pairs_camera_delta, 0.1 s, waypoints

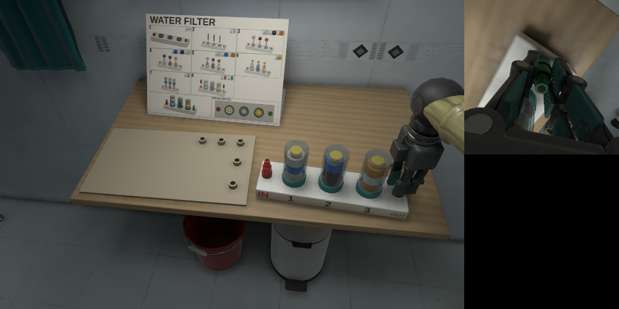R 386 65 814, 7 69 72, 6 72 -70, 18. Base. Camera 722, -6 -70 -72

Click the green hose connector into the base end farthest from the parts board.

position x=+0 y=-1 z=-1 rotation rx=-0.3 ry=-0.4 rz=+0.5 grip=-7 | base forward=+0 left=+0 turn_left=+0.1
